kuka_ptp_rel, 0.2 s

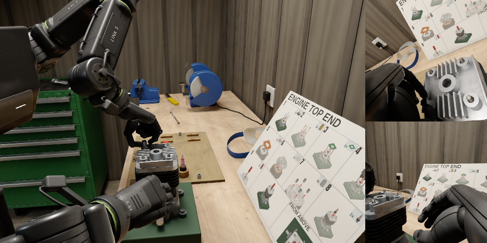R joints 35 55 -47 106 118 -35 -15, 481 -101 175, -18 76 -62, 79 49 36, 11, tips 13 27 105, 18 51 105, 3 51 105, -10 52 102, -23 53 92. L joints 125 9 -128 123 84 -78 150, 425 65 188, 0 -1 -100, -73 -69 0, 7, tips 15 -26 90, 15 -53 92, 5 -36 62, -8 -33 56, -18 -33 50. Torso joints 812. Base. Camera 625 -479 462, -18 92 -35, 98 18 -4

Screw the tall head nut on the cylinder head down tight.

R: PTP_REL {A1 -0.18, A2 0.07, A3 0.18, A4 -0.05, A5 0.24, A6 -0.09, A7 -0.27}
L: PTP_REL {A1 0.22, A2 -0.64, A3 -0.04, A4 -0.41, A5 0.58, A6 -0.14, A7 -0.17}
L: GRIP(6.8)
